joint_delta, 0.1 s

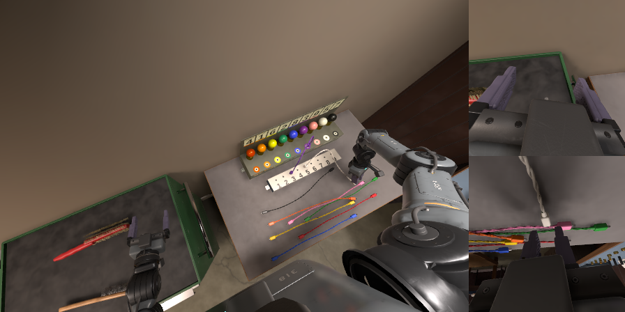R joints 18 62 -56 39 -70 -14 48, 127 -702 49, -51 -12 -85, 23 -97 0, 26. L joints -49 6 5 136 -10 -19 -3, 351 246 271, 91 -12 -40, -21 -96 -18, 94. Torso joints 610. Base. Head -25 68. Camera 211 -24 917, 33 -16 -93, -42 -91 0

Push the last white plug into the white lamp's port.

R487518515533491496515500 L498500502514498489504500 T486 B500500500 E501500
